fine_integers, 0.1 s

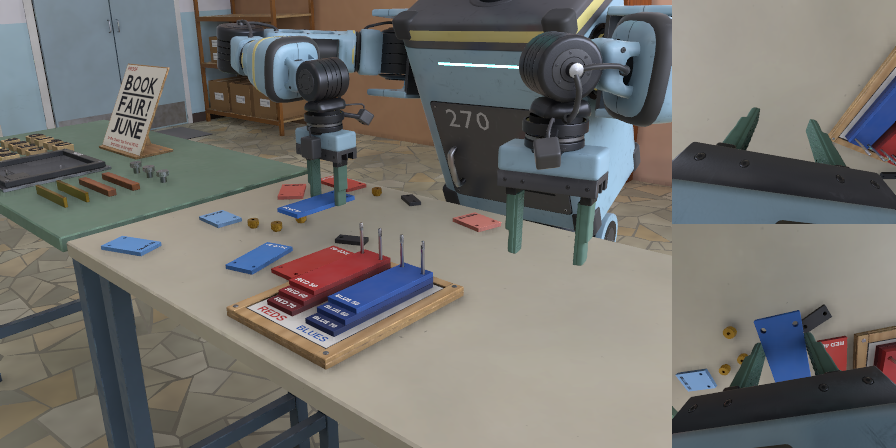R 378 -177 79, 0 -1 -100, 7 100 -1, 55. L 519 312 136, 1 0 -100, 13 -99 0, 66. Base. Camera 1211 630 434, -68 -65 -33, -68 74 -5
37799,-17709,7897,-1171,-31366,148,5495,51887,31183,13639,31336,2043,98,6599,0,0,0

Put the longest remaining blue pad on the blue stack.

40503,-13122,9797,-1164,-31376,128,4000,51915,31210,13584,31330,2041,92,6599,-4,1,0
